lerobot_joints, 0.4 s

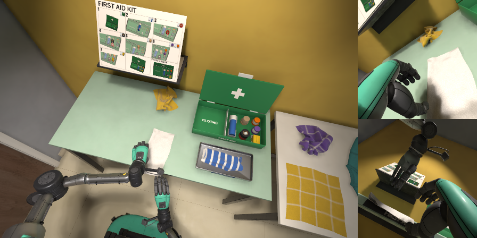R joints 7 32 -58 88 -129 -62 150, 423 -47 17, 91 37 -18, 17 7 98, 54, tips 15 12 124, 21 81 125, 4 82 125, -13 82 121, -28 84 109. L joints 62 27 -77 107 10 -93 87, 528 43 95, 24 6 -97, -93 -26 -24, 51, tips 15 -15 124, 21 -81 125, 4 -82 125, -12 -83 122, -28 -84 109. Torso joints 270. Base. Camera 271 -148 1019, 48 7 -87, 23 -97 5
{"right_j1.pos": 6.7, "right_j2.pos": 32.0, "right_j3.pos": -58.3, "right_j4.pos": 87.9, "right_j5.pos": -129.5, "right_j6.pos": -61.9, "right_j7.pos": 149.8, "right_grip.pos": 56, "right_thumb_x.pos": 15.1, "right_thumb_y.pos": 12.2, "right_thumb_z.pos": 123.9, "right_index_x.pos": 20.6, "right_index_y.pos": 80.9, "right_index_z.pos": 124.8, "right_middle_x.pos": 3.8, "right_middle_y.pos": 81.5, "right_middle_z.pos": 125.3, "right_ring_x.pos": -12.7, "right_ring_y.pos": 82.1, "right_ring_z.pos": 121.4, "right_little_x.pos": -28.0, "right_little_y.pos": 83.5, "right_little_z.pos": 109.5, "left_j1.pos": 62.3, "left_j2.pos": 27.4, "left_j3.pos": -77.3, "left_j4.pos": 106.8, "left_j5.pos": 9.8, "left_j6.pos": -92.8, "left_j7.pos": 86.9, "left_grip.pos": 53, "left_thumb_x.pos": 15.3, "left_thumb_y.pos": -15.1, "left_thumb_z.pos": 124.4, "left_index_x.pos": 21.1, "left_index_y.pos": -80.8, "left_index_z.pos": 125.2, "left_middle_x.pos": 3.9, "left_middle_y.pos": -81.7, "left_middle_z.pos": 125.4, "left_ring_x.pos": -12.3, "left_ring_y.pos": -82.7, "left_ring_z.pos": 121.6, "left_little_x.pos": -27.8, "left_little_y.pos": -84.1, "left_little_z.pos": 109.0, "t1.pos": 270.5, "forward.pos": 0.0, "left.pos": 0.0, "turn_left.pos": 0.0}

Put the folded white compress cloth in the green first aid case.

{"right_j1.pos": 8.3, "right_j2.pos": 31.4, "right_j3.pos": -59.1, "right_j4.pos": 85.8, "right_j5.pos": -130.2, "right_j6.pos": -62.2, "right_j7.pos": 151.8, "right_grip.pos": 56, "right_thumb_x.pos": 15.1, "right_thumb_y.pos": 12.3, "right_thumb_z.pos": 123.9, "right_index_x.pos": 20.6, "right_index_y.pos": 81.0, "right_index_z.pos": 124.8, "right_middle_x.pos": 3.8, "right_middle_y.pos": 81.5, "right_middle_z.pos": 125.2, "right_ring_x.pos": -12.9, "right_ring_y.pos": 82.2, "right_ring_z.pos": 121.2, "right_little_x.pos": -27.9, "right_little_y.pos": 83.3, "right_little_z.pos": 109.4, "left_j1.pos": 58.1, "left_j2.pos": 40.3, "left_j3.pos": -84.0, "left_j4.pos": 124.9, "left_j5.pos": -6.6, "left_j6.pos": -90.8, "left_j7.pos": 90.1, "left_grip.pos": 57, "left_thumb_x.pos": 15.5, "left_thumb_y.pos": -12.1, "left_thumb_z.pos": 124.4, "left_index_x.pos": 21.1, "left_index_y.pos": -82.1, "left_index_z.pos": 125.2, "left_middle_x.pos": 3.8, "left_middle_y.pos": -81.4, "left_middle_z.pos": 125.3, "left_ring_x.pos": -12.3, "left_ring_y.pos": -82.4, "left_ring_z.pos": 121.6, "left_little_x.pos": -27.9, "left_little_y.pos": -84.2, "left_little_z.pos": 109.2, "t1.pos": 270.5, "forward.pos": 0.0, "left.pos": 0.0, "turn_left.pos": 0.0}
